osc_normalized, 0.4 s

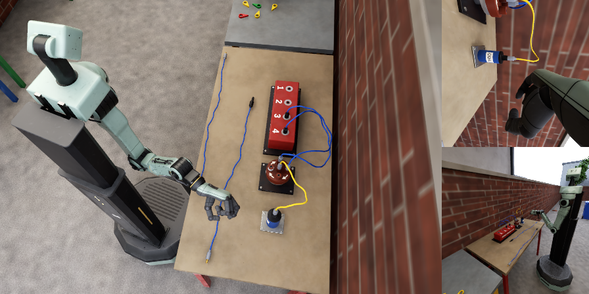R -73 -559 1052, -71 -48 -52, 45 -87 19, 15, tips 22 32 129, 23 81 130, 8 52 89, -14 48 79. Base. Camera -394 -768 2345, 42 24 -88, 41 -91 -6

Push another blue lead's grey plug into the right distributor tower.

[-0.437, 0.072, -0.368, 0.156, -0.229, -0.282, 0.73, 0.000, 0.000, 0.000, 0.000, 0.000, 0.000, 0.000, 0.000, 0.000, 0.000, 0.000, 0.000, 0.000, 0.000, 0.000]
